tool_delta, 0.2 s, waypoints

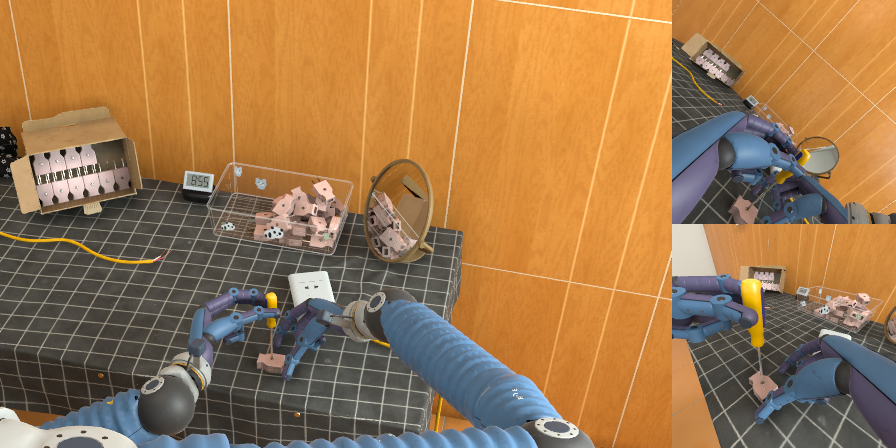R -45 1309 1239, -62 77 -17, -26 1 96, 37, tips 15 4 144, 15 78 142, 6 35 80, -9 31 70. L -74 1193 1229, 88 1 48, 48 3 -88, 13, tips 17 -27 145, 24 -55 142, 7 -54 142, -9 -29 61. Camera 1936, 2 64 77, 100 -3 0

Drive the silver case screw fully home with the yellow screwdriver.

R500500499500500500499t500500500i500500500m500500501r500500499 L498499498484500500487t501470497i497515494m498513493r500500500
